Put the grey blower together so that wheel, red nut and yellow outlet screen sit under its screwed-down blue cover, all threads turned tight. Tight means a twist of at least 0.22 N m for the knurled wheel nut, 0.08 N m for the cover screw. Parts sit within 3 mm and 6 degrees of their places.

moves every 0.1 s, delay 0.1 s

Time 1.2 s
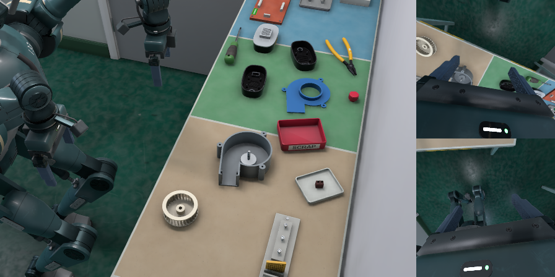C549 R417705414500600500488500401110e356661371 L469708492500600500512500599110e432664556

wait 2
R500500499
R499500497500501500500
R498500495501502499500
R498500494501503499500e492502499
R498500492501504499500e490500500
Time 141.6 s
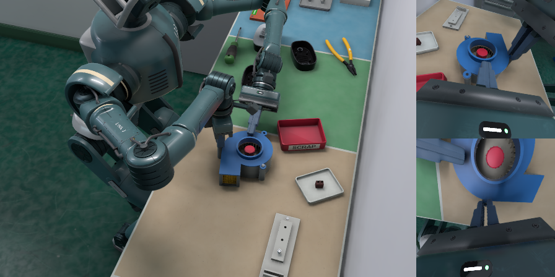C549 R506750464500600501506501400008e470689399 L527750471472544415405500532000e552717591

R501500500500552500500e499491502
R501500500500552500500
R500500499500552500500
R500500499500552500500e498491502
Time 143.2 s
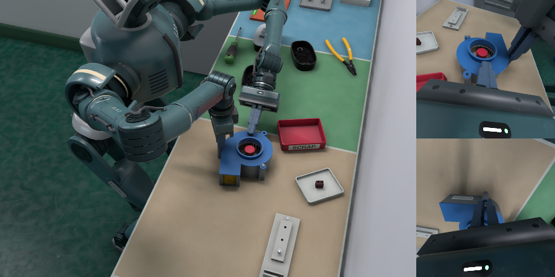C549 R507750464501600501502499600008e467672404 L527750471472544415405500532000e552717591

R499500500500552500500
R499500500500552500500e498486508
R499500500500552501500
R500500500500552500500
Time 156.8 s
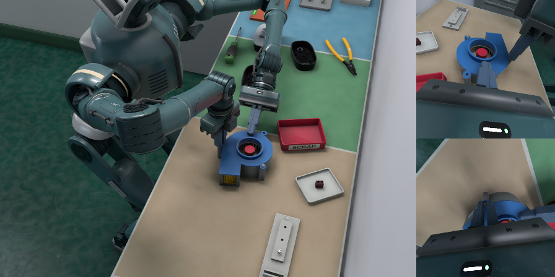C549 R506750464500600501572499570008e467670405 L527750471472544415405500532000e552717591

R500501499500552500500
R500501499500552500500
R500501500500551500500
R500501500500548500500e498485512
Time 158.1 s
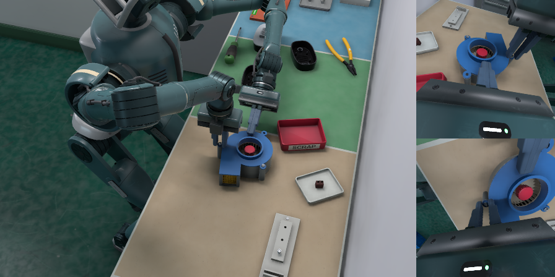C549 R506751464500600500598500479014e466662411 L527750471472544415405500532000e552717591

R501499500500444500500
R500500500500444500500
R500500500501445500500e501512492
R500500500500445500500
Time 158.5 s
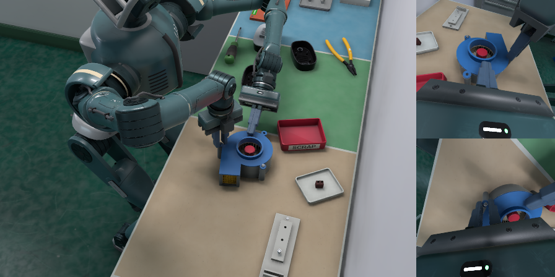C549 R506750464500600501575500566014e467670406 L527750471472544415405500532000e552717591

R500500500500445500500
R501500500500445500500
R501500499500444501500
R500501500500444501500e502510496
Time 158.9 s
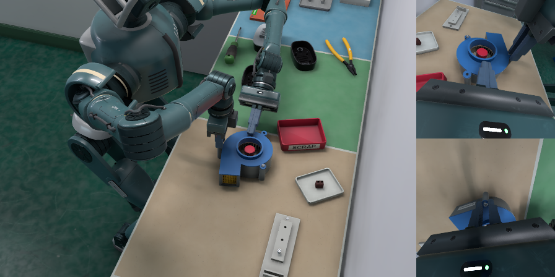C549 R506750464500600500502500600014e468676403 L527750471472544415405500532000e552717591

R500501500500445500500
R500500500500444500500
R501500500501444500500
R501500500501444500500e501509497
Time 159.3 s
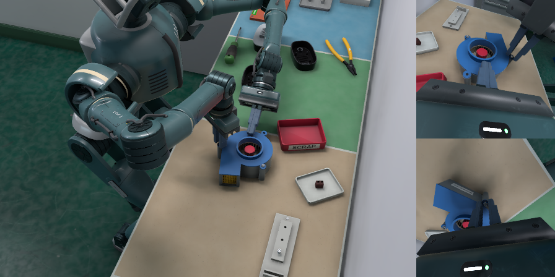C549 R506750464500600500435500576014e469679402 L527750471472544415405500532000e552717591

R500500499500445500500
R500501500500445500500
R500501500500444501500
R500500500500444500500e502508499
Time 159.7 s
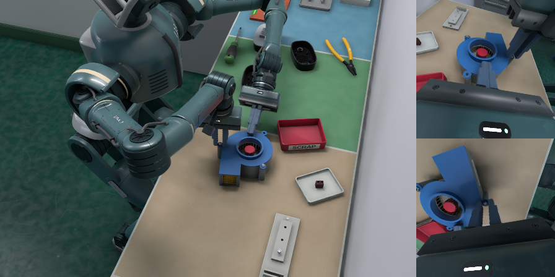C549 R506750464500600501400500493014e469685400 L527750471472544415405500532000e552717591

R501500500500445500500
R500500499500444500500
R501500500500444500500e501506499
R500501500500445500500
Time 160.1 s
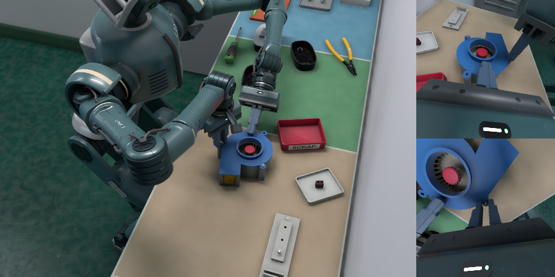C549 R507750464500600501430501428014e470688399 L527750471472544415405500532000e552717591

R500501500500445500500
R500501500500444501500
R500501500500444501500e502505500
R501501500500444500500
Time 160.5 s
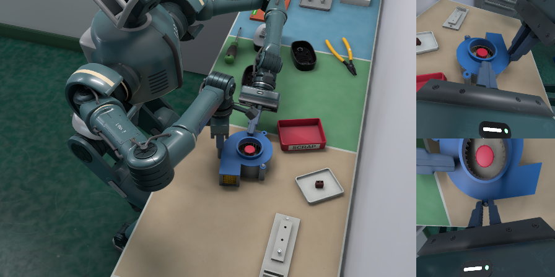C549 R506750464500600501506501400014e470691398 L527750471472544415405500532000e552717591

R501500500500449500494
R500500500500469500500
R500500500500493500497
R500500500500521500500
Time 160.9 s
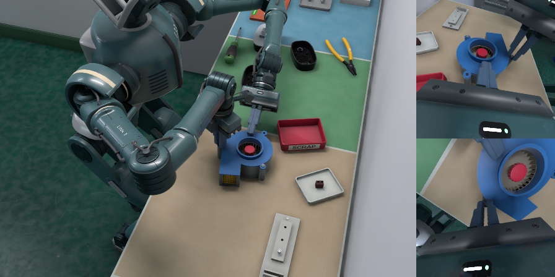C549 R507750464500600501568500427009e471693398 L527750471472544415405500532000e552717591

R500500500500542500497e499492501
R500500500500550500500
R500500500500552500500
R500500500500552500500e499493502
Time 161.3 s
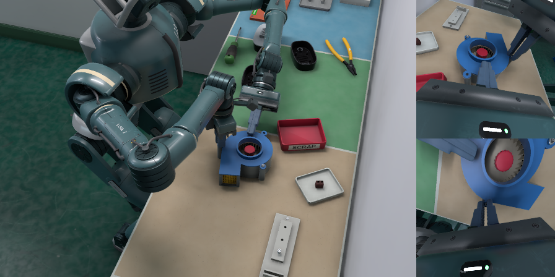C549 R507750464500600501524501403008e470691398 L527750471472544415405500532000e552717591

R500500500500551500500
R500500500500552500500
R500500500500552500500e499491502
R500500500500552500500
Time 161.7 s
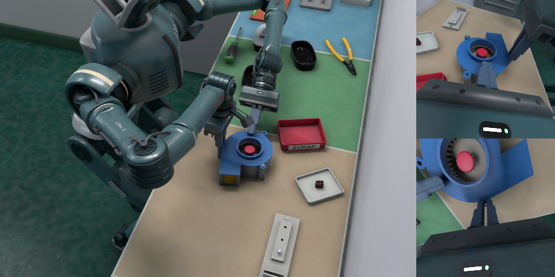C549 R507750464500600501441501419008e470687399 L527750471472544415405500532000e552717591

R500500500500551500500
R500500500500552500500e499491503
R500500500500552500500
R500501500500553500500
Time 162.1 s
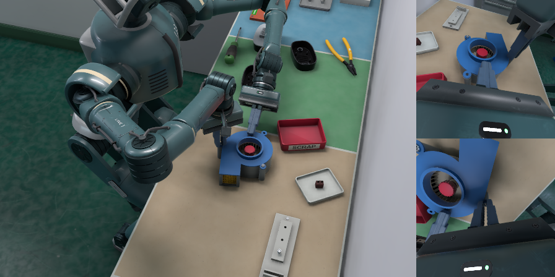C549 R507750464500600501401500483008e469684400 L527750471472544415405500532000e552717591

R500501500500552500500e499492503
R500501500500553500500
R500501500500553500500e499489505
R500501499500553500500
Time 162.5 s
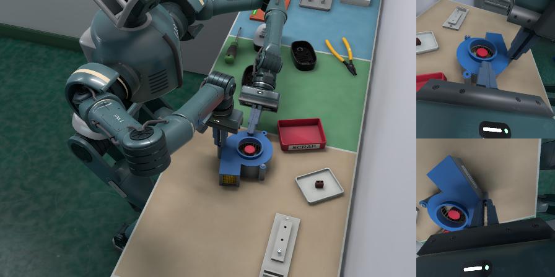C549 R507750464500600501413500549008e469681401 L527750471472544415405500532000e552717591

R500501500500552500500
R500501500500553500500
R501501500500553500500e499488506
R501501500500553500500
